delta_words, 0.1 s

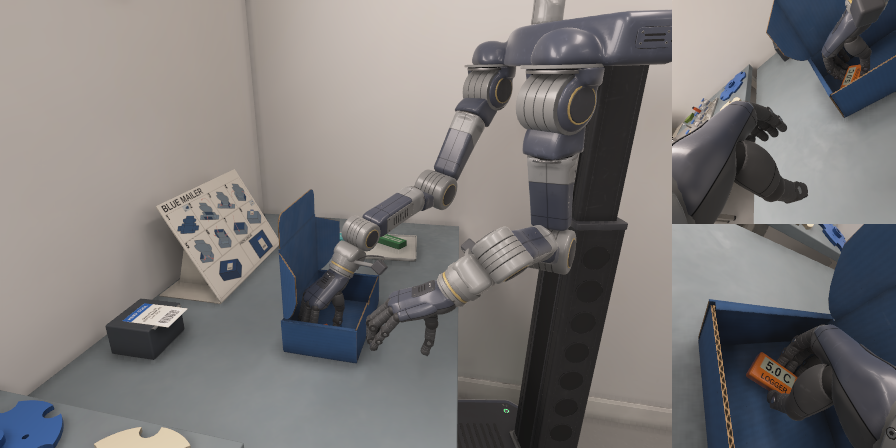R -37 566 833, 0 100 0, -83 0 -56, 31, tips 15 23 124, 21 69 125, 4 69 125, -13 68 122, -27 66 109. L 103 461 640, -17 98 3, 97 18 -18, 72, tips 15 -3 125, 21 -90 126, 4 -91 125, -13 -92 121, -27 -93 108. Base. Camera 1388, -1 35 94, 100 3 0

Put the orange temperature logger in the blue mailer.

R down 1 tipaway 0 open 1t500498500i500502500m500502500r500501500l500502500 L right 0 close 1t500501500i500500500m500500500r500500500l500500500 B500500500
